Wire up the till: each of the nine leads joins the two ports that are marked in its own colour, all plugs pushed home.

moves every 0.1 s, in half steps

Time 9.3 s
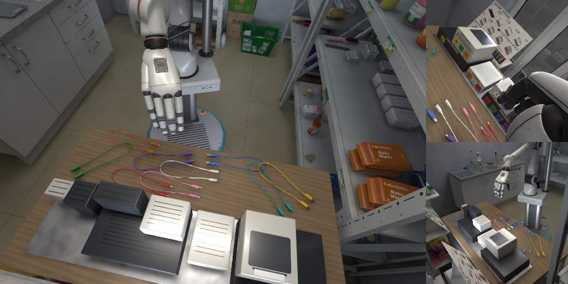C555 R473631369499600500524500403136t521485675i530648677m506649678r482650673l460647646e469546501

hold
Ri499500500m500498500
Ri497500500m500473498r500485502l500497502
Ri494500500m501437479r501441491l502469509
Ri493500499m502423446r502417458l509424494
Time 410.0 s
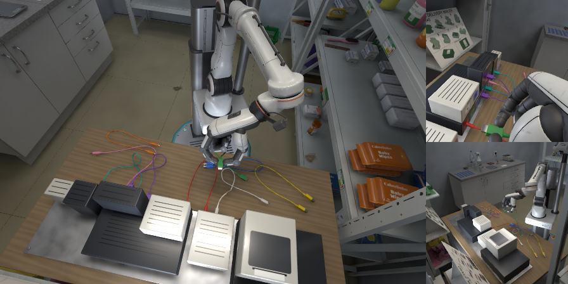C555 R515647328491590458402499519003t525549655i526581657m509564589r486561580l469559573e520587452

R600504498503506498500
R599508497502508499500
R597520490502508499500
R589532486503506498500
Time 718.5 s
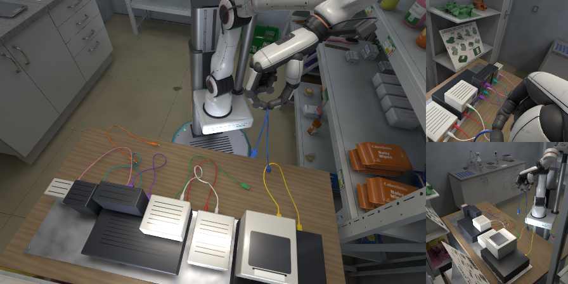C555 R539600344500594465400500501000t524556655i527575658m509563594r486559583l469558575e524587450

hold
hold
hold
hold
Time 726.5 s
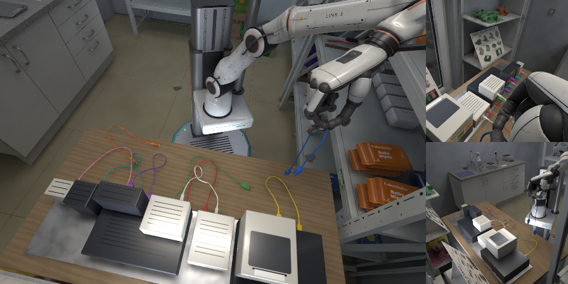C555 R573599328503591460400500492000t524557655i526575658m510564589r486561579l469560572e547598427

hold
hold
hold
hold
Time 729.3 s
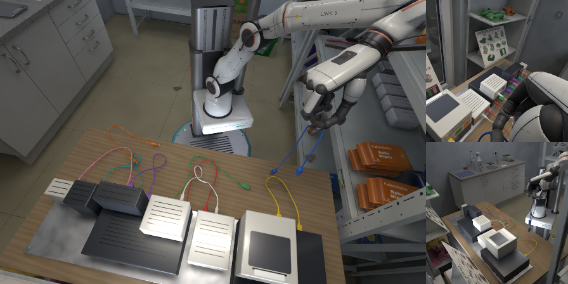C555 R572601330506593464401499483000t524557655i526575658m510564589r486561579l469560572e543595431

R480528538516470502500
R478530539516468502500
R480530538517468503500
R481532537517468503500
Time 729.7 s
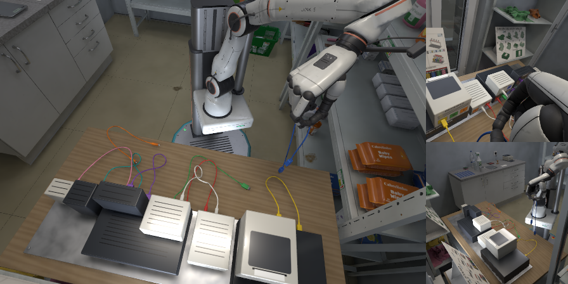C555 R569608338510597476407501463000t524557655i526575658m510564589r486561579l469560572e532589443

R477532534518468502500
R475534534518468502500
R474534529517468503500
R475534527517468503500
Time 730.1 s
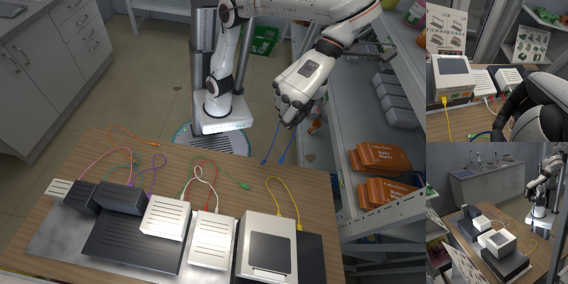C555 R565616346512599492419505442000t524557655i526575658m510564589r486561579l469560572e523587452

R472536523517468503500
R470536520517468503500
R468536517514470503500
R464540514511480502500
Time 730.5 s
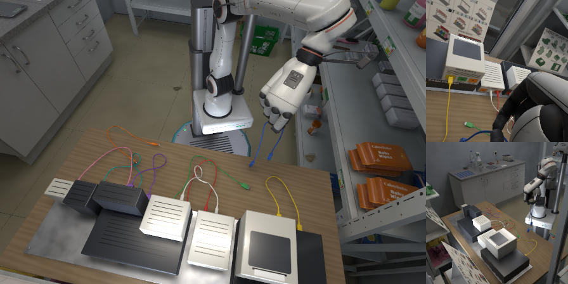C555 R558625351509599509436513424000t524557655i526575658m510564589r486561579l469560572e518586459

R458542516507492503500
R453536517505500504500
R448532516
R444528513502504503500
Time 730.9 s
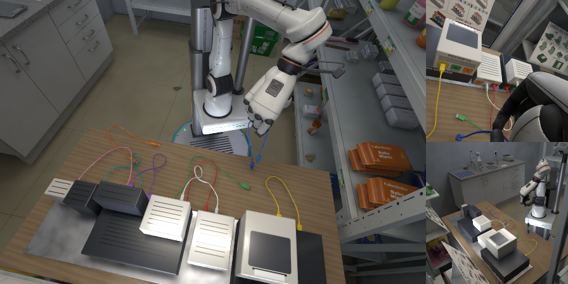C555 R548633355508599512437515424000t524557655i526575658m510564589r486561579l469560572e515587465

R441524513502506503500
R440518511503506505500
R438516512
R440512511501504504500
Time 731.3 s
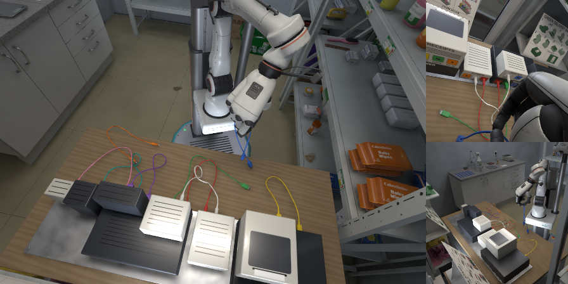C555 R536637357507599514434515426000t524557655i526575658m510564589r486561579l469560572e513587471

R437510511501506504500
R436508509501510504500
R436508509499514503500
R436508509498516501500
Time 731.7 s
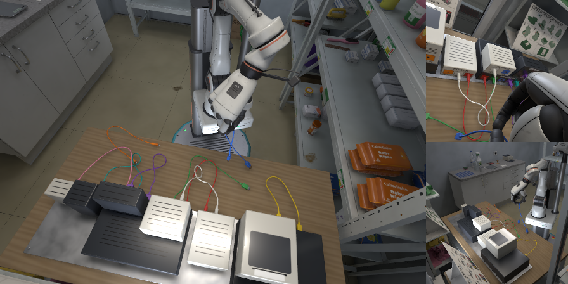C555 R523640359506599514429514431000t524557655i526575658m510564589r486561579l469560572e514588476

R437506506497516499500
R438506505498514501500
R436504505498514501500
R436504505498516501500
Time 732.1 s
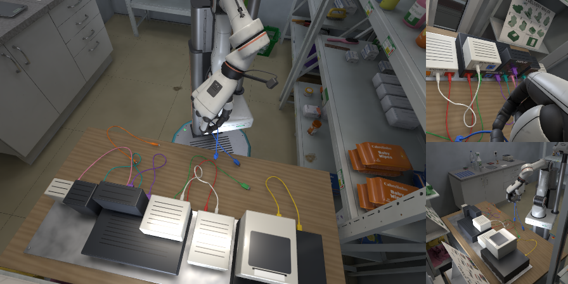C555 R507641360509599511421514440000t524557655i526575658m510564589r486561579l469560572e516588479

R436504502498516501500
R437506499498514501500
R437508496498514501500
R439510495498516501500
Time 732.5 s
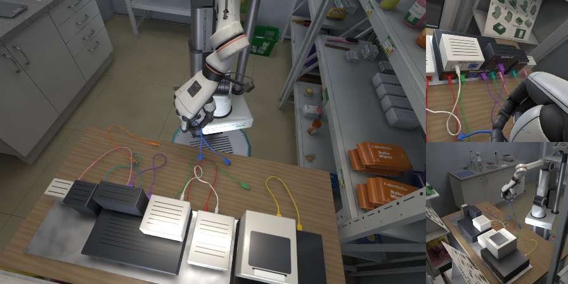C555 R494643360511599509415514449000t524557655i526575658m510564589r486561579l469560572e518588478

R441514491498516501500
R442520486498516501500
R446526481498514501500
R458528480498512501500
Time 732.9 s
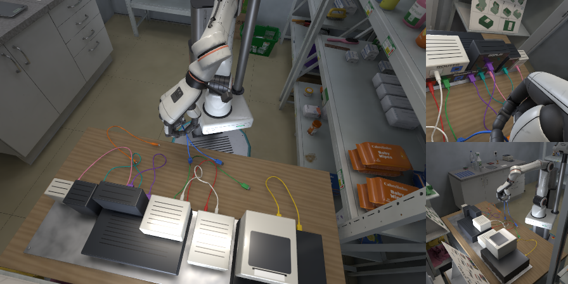C555 R482648357513599507410515459000t524557655i526575658m510564589r486561579l469560572e520587473

R463528481498512501500
R470524484498510501500
R476518485498508501500t501507497
R483512489498506501500t501506497i501494496
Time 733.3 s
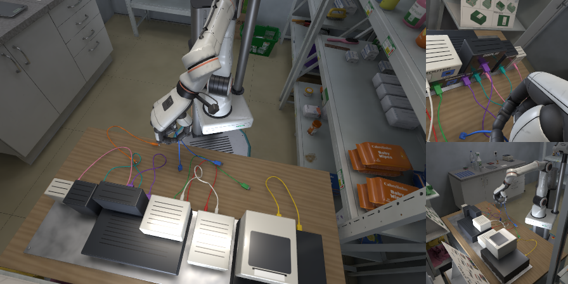C555 R476652354514599506408515464000t524557655i526575658m510564589r486561579l469560572e519587468

R488510493498504501500t501504498i501496498l500499501
Rm500499502r500499502l501499502
Rm500499503
Rm500499503r500499502l501499502
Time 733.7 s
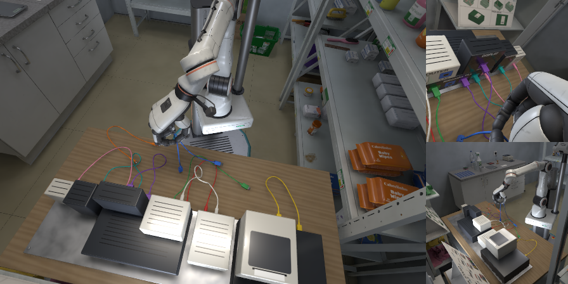C555 R475654353513599505407514466000t524556655i527575658m510563591r486560581l469559574e519587466

Rr500499502
Rm500500502
Rl501500501
hold
hold
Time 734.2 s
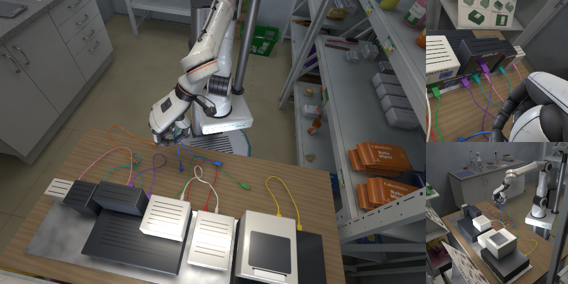C555 R475654353513599505407514466000t524556655i527575658m510563594r486559583l470558575e519587467

hold
R499512503
R498528504
R494542509
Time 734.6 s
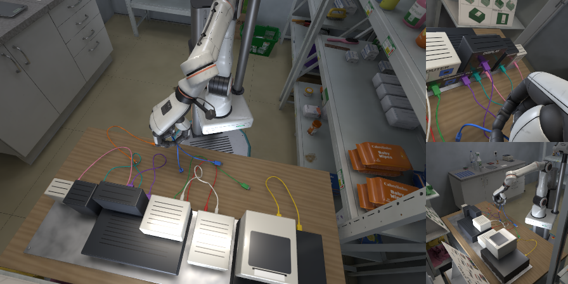C555 R474658353513599505407514466000t524556655i527575658m510563594r486559583l470558575e519587467

R493546514501502502500
R489548519
R487548521501500502500i501495497
R487548523i501496498
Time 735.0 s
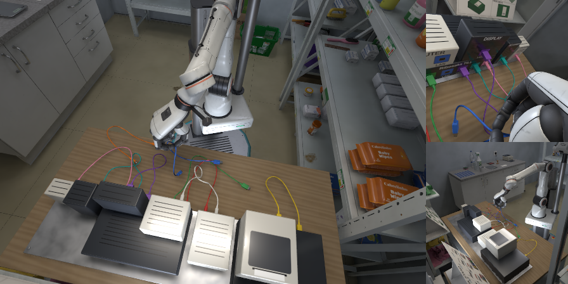C555 R472668357513599506407514466000t524556655i527575658m510563594r486559583l470558575e520587468

R486544526i501495497m500500499r499500499
R486542526501500502500t501505497i501494497m500500498r499501498l500501499
R486544526503500501500t501506497m500501497r500501497l500501498
R486544529t501507497i501493496r500501497l500501498
